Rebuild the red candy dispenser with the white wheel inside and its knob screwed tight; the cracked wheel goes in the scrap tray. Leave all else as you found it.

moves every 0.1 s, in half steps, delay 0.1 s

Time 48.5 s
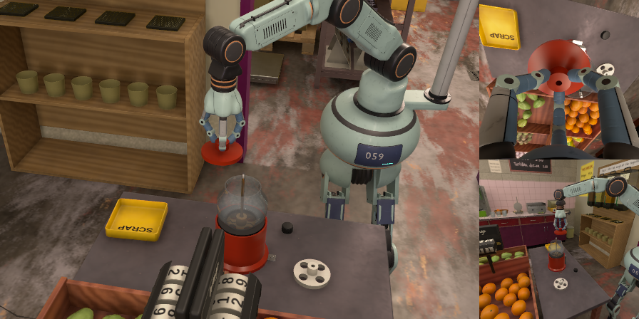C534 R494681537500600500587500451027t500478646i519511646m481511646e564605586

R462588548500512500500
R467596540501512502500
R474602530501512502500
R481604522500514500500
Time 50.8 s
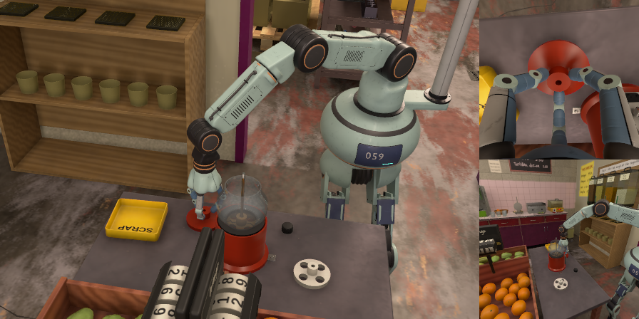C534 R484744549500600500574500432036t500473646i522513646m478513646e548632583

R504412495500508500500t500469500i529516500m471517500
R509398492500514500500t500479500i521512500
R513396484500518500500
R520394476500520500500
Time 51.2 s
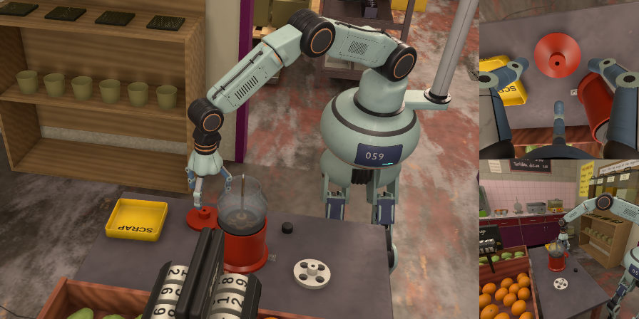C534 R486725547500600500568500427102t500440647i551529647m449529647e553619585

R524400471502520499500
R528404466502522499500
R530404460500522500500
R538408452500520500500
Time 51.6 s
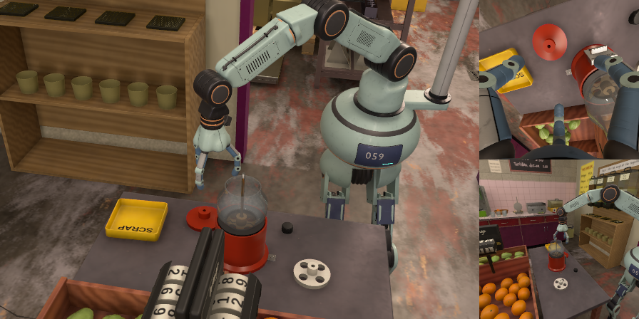C534 R491703540500600500556500417106t500439647i553531646m447531646e561610584

R543414449500520500500
R547422441500520500500
R549434437499520498500
R547458441501518497500
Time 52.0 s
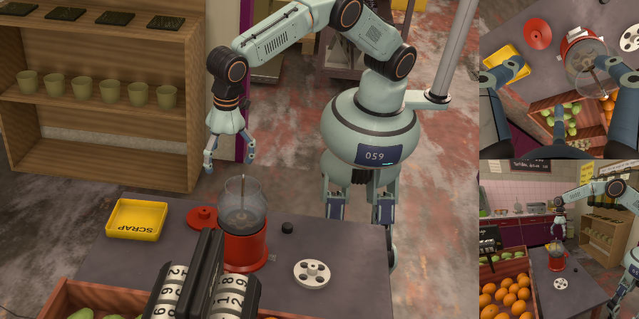C534 R500684528499600500542501409106t500439647i553531646m447531646e568606581

R545482445502514499500
R535516456500512500500
R526544467499510498500
R514562481499506498500
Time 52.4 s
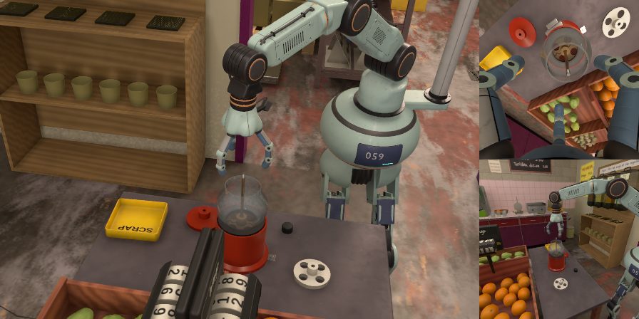C534 R509683517500600501532501405106t500439647i553531646m447531646e570608576

R506570491498504501500
R501558497
R500540500500500500500
R500520500
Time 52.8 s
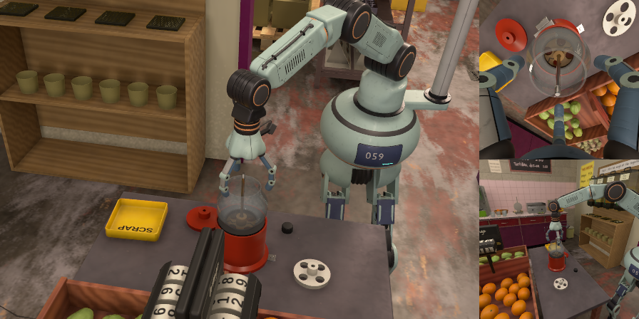C534 R510696515500600500530500404106t500439647i553531646m447531646e570612574

R500506500
hold
hold
Rt500508500i495497500m505497500
hold
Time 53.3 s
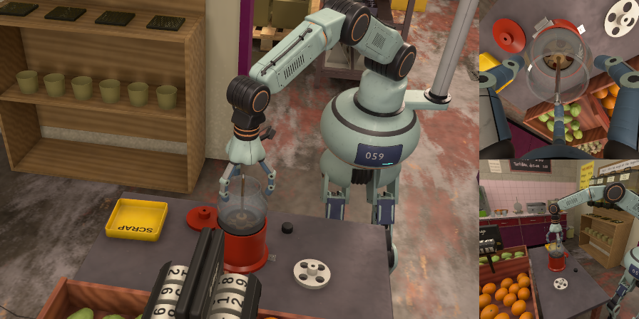C534 R510698515500600500530500405105t500440647i553531646m447530646e570612574

Rm505497500
Rt500501500i495497500m505497500
Rt500495500i495497500m505497500
Rm505497500
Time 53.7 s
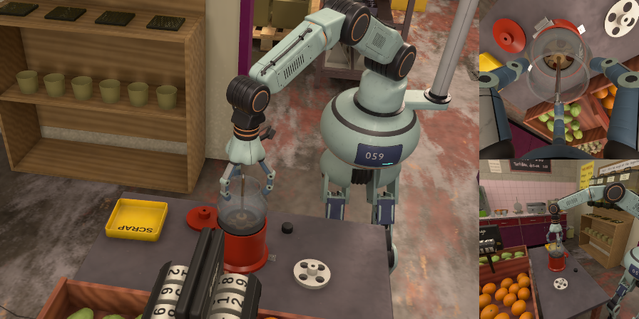C534 R510698515500600500530500405092t500445647i546527646m454527646e570612574

Ri495497500m505497500
Ri496497500m501500500
Ri496497500
Rt500508500i494497500m507496500
Rt500516499i485492498m516491498
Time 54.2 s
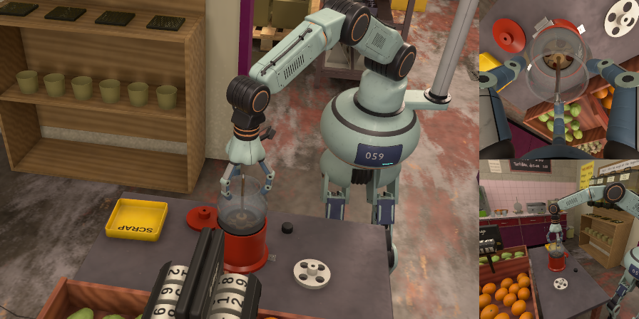C534 R510698515500600500530500405090t500441647i543524646m455526646e570612574

Rt500522498i476487495m526486495
Rt500521497i473485493m528484493
hold
R500492500
R500474500
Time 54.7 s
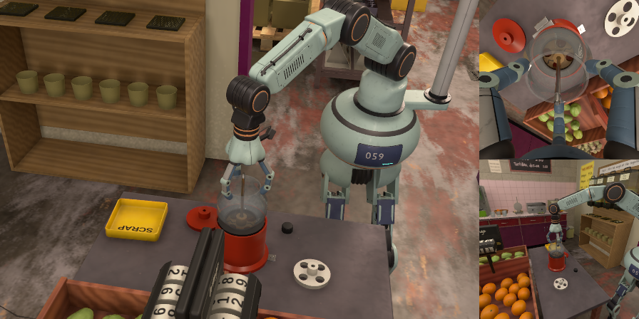C534 R510698515500600500530500405084t500447646i542524647m458524646e570612574

R498448501
R499422503
R501402502
R501394502
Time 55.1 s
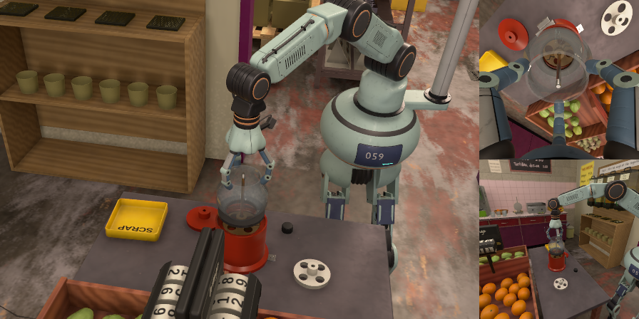C534 R510685515500600500530500405084t500447646i542524647m458524646e571608576

R501390502
R501386502
R508396504
R519410506
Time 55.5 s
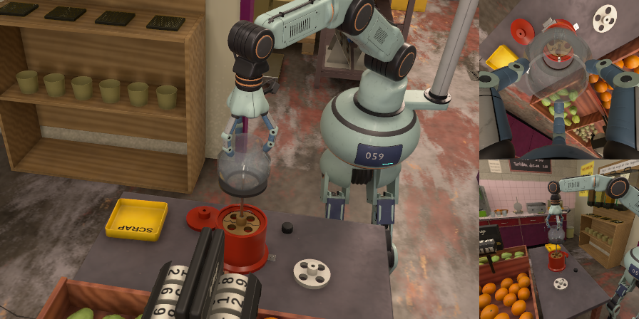C534 R510661515500600500530500405084t500447646i542524647m458524646e571606577

R536436509
R552464513
R569496518
R582526524
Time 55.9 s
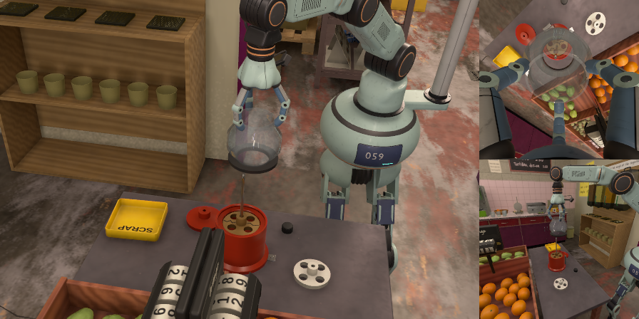C534 R519650517500600500530500405084t500447646i542524647m458524646e580595582

R587548525
R585562524t500520498i473486493m527486493
R580572520
R575578521
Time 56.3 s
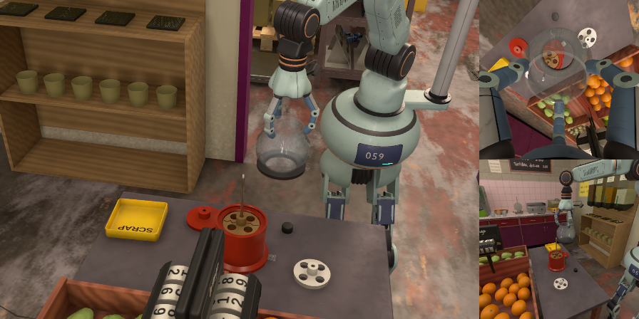C534 R538662523500600500530500405084t500447646i542524647m458525646e594584589

R571580519
R569582518
R565584516
R563590517
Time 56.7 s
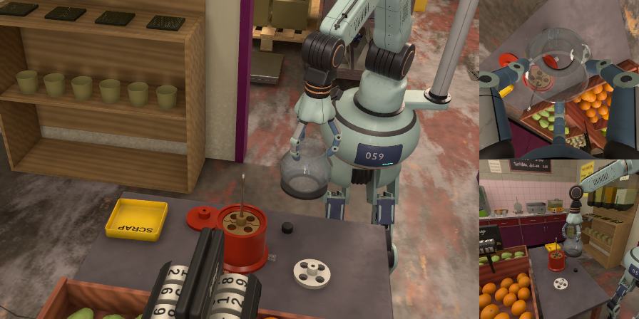C534 R554680527500600500530501405084t500447646i542524647m458525646e600581590

R557592516
R553594514
R550596512
R544598511
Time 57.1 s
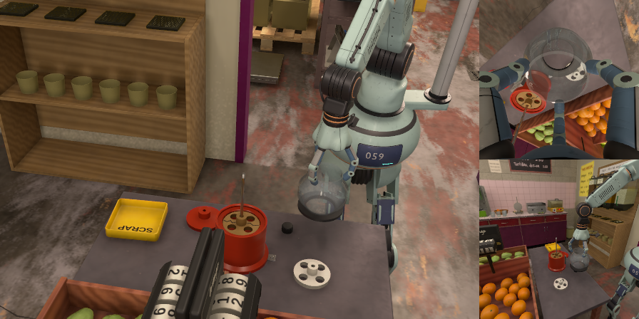C534 R566701530500600501530501404084t500447646i542524647m458525646e601583585

R533592509
R521584505
R511566502
R504546502
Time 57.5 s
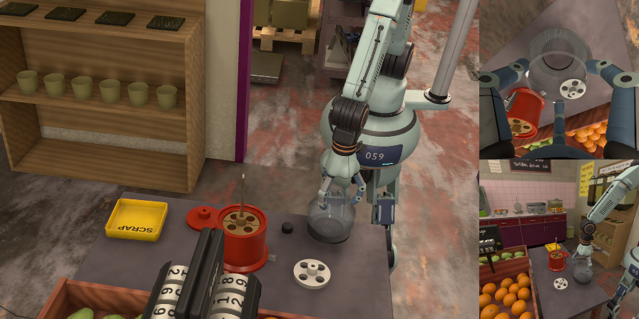C534 R572720531500600501530501404084t500447646i542524647m458525646e599590577

R500528500497500499500
R500518500
R500512500
hold
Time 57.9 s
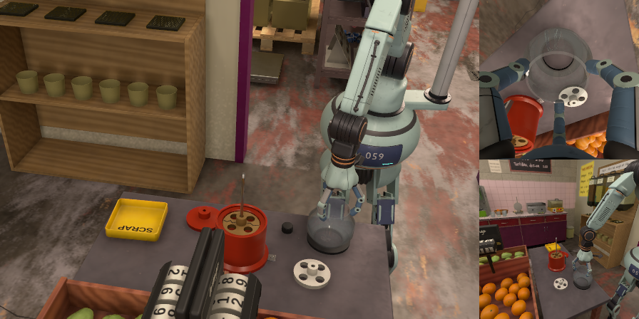C534 R573726531500600500529500404084t500447646i542524646m458525646e598593575

hold
Rt500515499i479489496m521489496
Rt500505500i493496500m507496500
R501504502t500499500i501500500m499500500
R501500502t500497500i503502500m497501500
R500484500t500495500i504502500m496502500
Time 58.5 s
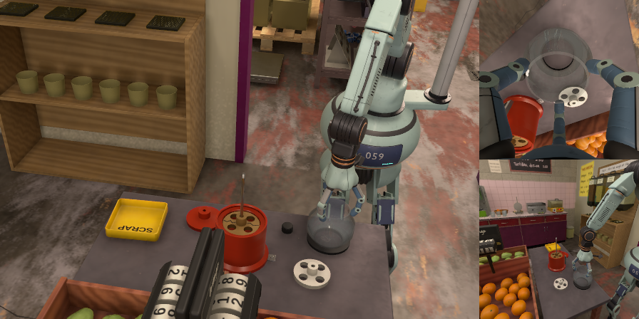C534 R573726531500600500529500404088t500445646i544525647m456526646e598593575

R496466501t500490500i511507500m489506500
R481450504497502499500t500492500i510506500m491505500
R460440508492504498500t500497500i506504500m494503500
R435438511486508497500t500501500
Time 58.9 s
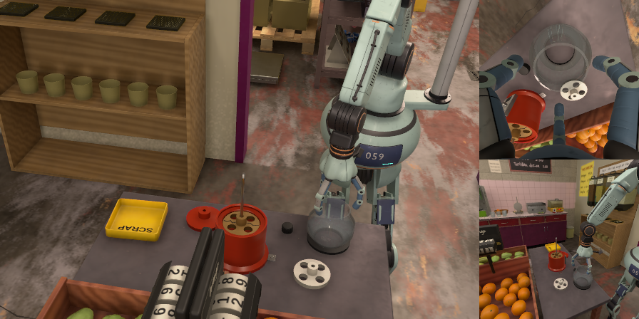C534 R568716532500600497528497404108t500437647i553531647m447531647e598587581

R416442512482510495500
R401448512481510496500t500501500
R398456510481512496500
R396464508481512496500
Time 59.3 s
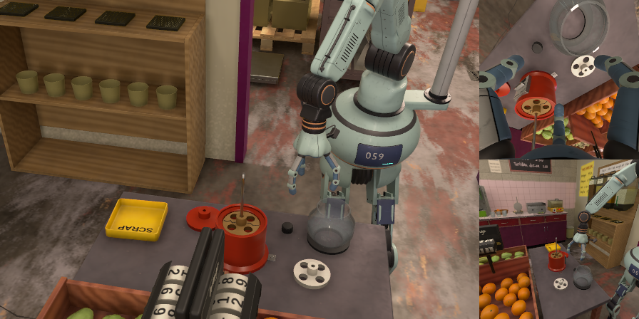C534 R548705534502598482520482404107t500438646i553531647m447531647e591584590

R394470505478512496500
R393480500478512496500
R393490493479510498500
R402506485482510498500
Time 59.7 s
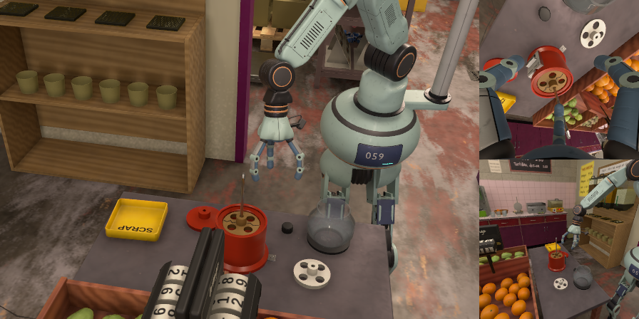C534 R525700534503594467511467406107t500438646i553531647m447531647e580587593

R414522477482510498500
R438540470484510499500
R462548466487508499500
R486544469
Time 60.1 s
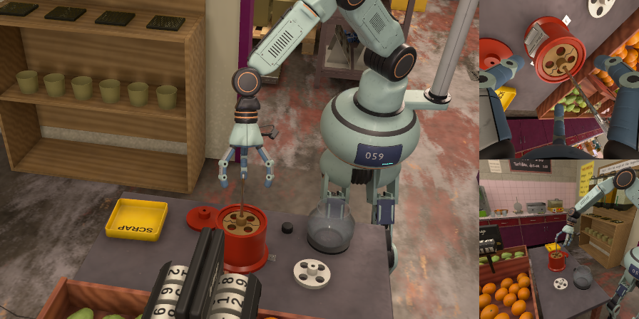C534 R510707528502590456504456410107t500438646i553531647m447531647e568597590

R497534475
R501518487498500501500
hold
hold
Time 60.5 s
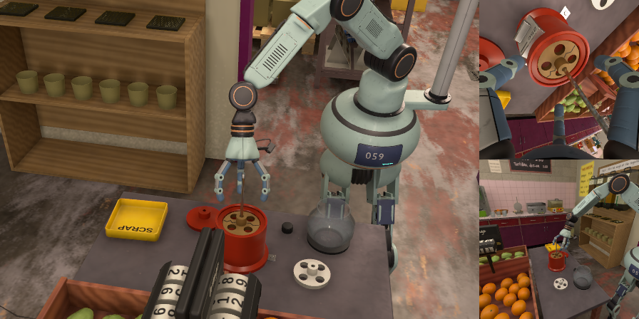C534 R510712525502589455504455411107t500438646i553531647m447531647e566601588

hold
Rt500511500i492495500m510495500
Rt500526501i481489500m519489500
Rt500522502i482489500
Rt500520501i484491500m515491500
